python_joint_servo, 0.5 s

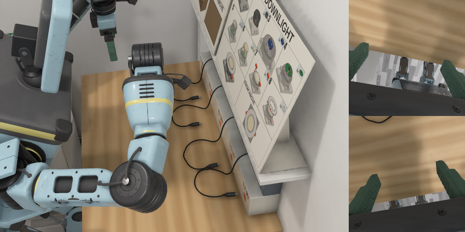R joints 137 29 -70 105 -70 112 -97, 430 -112 247, 3 0 -100, -1 -100 0, 85. L joints 151 39 -68 116 129 -113 89, 337 166 313, 4 0 -100, 0 -100 0, 110. Torso joints 355. Camera 375 -941 1067, 9 71 -70, 99 -16 -3
right.servo_j([2.390, 0.505, -1.227, 1.837, -1.213, 1.948, -1.693])
right.gripper.move(0.085)
left.servo_j([2.627, 0.682, -1.185, 2.019, 2.258, -1.972, 1.557])
left.gripper.move(0.110)
torso.move(0.355)

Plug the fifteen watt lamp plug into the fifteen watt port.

right.servo_j([2.398, 0.686, -1.502, 1.930, -1.521, 1.663, -1.837])
right.gripper.move(0.045)
left.servo_j([2.503, 0.771, -1.297, 2.201, 1.824, -1.804, 1.469])
torso.move(0.354)
